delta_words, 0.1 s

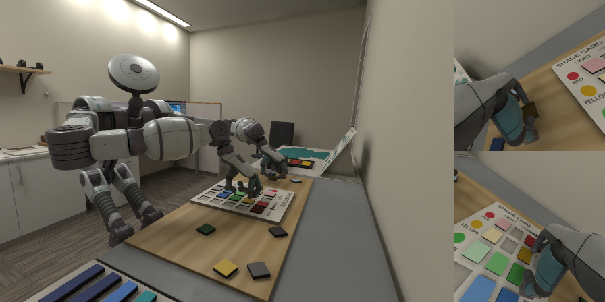R 63 323 779, -7 100 4, 89 8 -44, 27, tips 24 25 134, 24 92 137, 9 54 93. L 241 336 1051, 0 100 0, -93 0 36, 19, tips 25 -30 134, 26 -84 136, 9 -54 80. Base. Camera 368, 1 19 98, 100 -3 0

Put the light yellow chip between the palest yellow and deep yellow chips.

R left 7 up 6 near 35 cw 2 close 1t500500500i500499499m500501499 L left 18 up 15 near 31 tipaway 0 close 14t500494498i501507497m500499499 B500500500
